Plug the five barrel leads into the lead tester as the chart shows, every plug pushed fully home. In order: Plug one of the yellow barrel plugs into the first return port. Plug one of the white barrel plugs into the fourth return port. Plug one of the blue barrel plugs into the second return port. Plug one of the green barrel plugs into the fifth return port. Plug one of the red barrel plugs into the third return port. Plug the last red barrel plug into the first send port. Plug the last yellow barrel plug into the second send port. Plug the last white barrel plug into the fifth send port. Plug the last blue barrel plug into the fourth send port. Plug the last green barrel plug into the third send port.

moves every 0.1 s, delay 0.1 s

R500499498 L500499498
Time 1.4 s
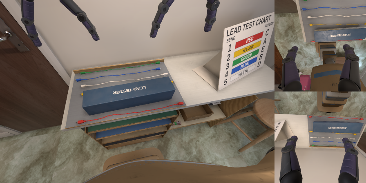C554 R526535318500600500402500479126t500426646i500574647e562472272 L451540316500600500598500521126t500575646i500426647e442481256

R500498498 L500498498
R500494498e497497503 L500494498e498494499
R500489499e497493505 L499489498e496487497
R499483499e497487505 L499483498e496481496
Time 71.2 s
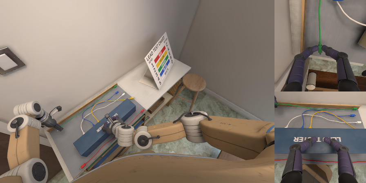C554 R457659304448569551571501571018t500483645i500518646e552600278 L384666297500600501592501460005t500511645i500489646e418606236

L521488493500464500500
Ri500513504 L523493492500465500500
L526496490499464500500
L527499490499465500500
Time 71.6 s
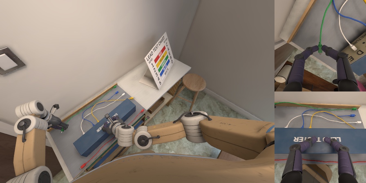C554 R457659304448569551571501571019t500482646i500518646e552600278 L393662294500600501599500511005t500511645i500489646e422608231

L527500490500465499500
L528501490500465499500
L527503490500468500500e507503486
L524509489500474500500
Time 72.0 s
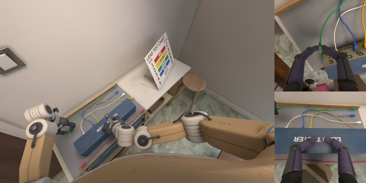C554 R457659304448569551570501571020t500482646i500518646e552600278 L404663290500600500582500557005t500511645i500489646e424610225

L519515489500483500500
L513516491
L507512494500498500500
Ri500512504 L504506497
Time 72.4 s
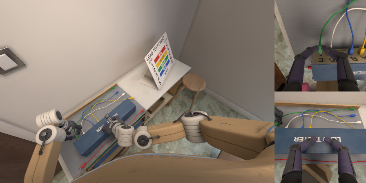C554 R457659305448569551570501571020t500482646i500518646e552600279 L411669287500600500569500573005t500511645i500489646e426611221

hold
hold
hold
Rt500493502i500512503 L502500498
L504500497
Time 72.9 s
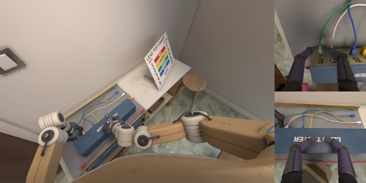C554 R457659305448569551570500571020t500481646i500518647e552600279 L411670286500600500569500573005t500511645i500489646e427611221

L506500495
L506499494
L504499495
Rt500494502
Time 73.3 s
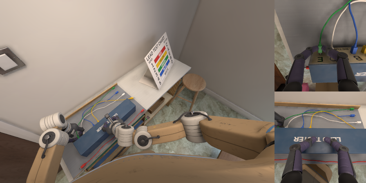C554 R457659305448569551570500571020t500481646i500518647e552600279 L413670285500600501569500573005t500511645i500489646e427611219

hold
hold
Ri500511503 L504500496
L506501494
L507501493
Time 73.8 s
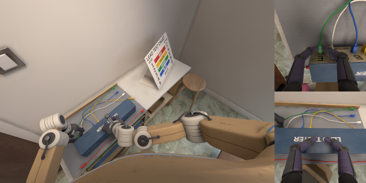C554 R457659304448569551570500571020t500482646i500518647e552600278 L414670284499600501569500573005t500511645i500489646e427611218

L508501492
hold
Rt500494502
hold
